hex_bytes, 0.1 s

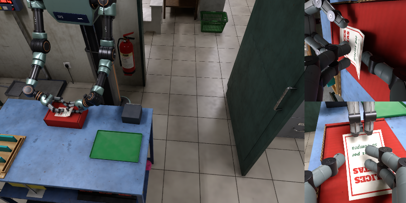R -617 1152 927, 86 45 -23, -24 -2 -97, 29, tips 0 -24 145, 12 23 147, -12 21 146. L -556 1146 900, -81 57 10, 57 82 -7, 15, tips 0 18 146, 12 -14 147, -12 -14 147. Base. Camera 1248, -1 77 64, 100 2 0

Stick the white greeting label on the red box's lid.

800800800800800800B0B8008008008008008008008008007FD8027F1800800800EA2800800800800800800800800800800800800
